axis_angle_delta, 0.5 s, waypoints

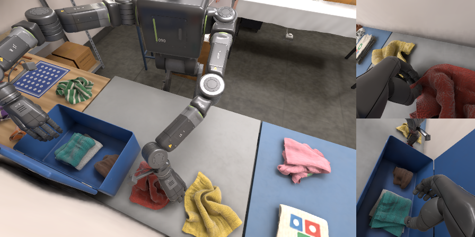R 604 -297 1002, -4 -8 -100, 41 91 -9, 52, tips 15 13 125, 21 80 125, 4 80 125, -12 80 122, -27 83 109. L 685 155 795, -3 -3 -100, -62 -79 4, 5, tips 18 -42 121, 21 -60 125, 4 -63 125, -12 -59 121, -27 -61 109. Base. Camera 785 213 1514, -53 -14 -84, -24 97 0

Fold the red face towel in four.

right position: 0.0 0.0 0.0; rotation: -0.98 0.17 0.07 0.1; gripper: 5.2; thumb: 0.0 0.0 0.0; index: 0.0 0.0 0.0; middle: 0.0 0.0 0.0; ring: 0.0 0.0 0.0; little: 0.0 0.0 0.0
left position: -0.1 -0.1 0.0; rotation: 0.22 0.97 -0.06 0.1; gripper: 0.0; thumb: -0.1 -0.9 -0.3; index: -0.1 0.9 -0.2; middle: 0.1 0.6 -0.2; ring: 0.0 0.2 0.0; little: 0.0 0.2 0.0
base: 0.0 0.0 0.0
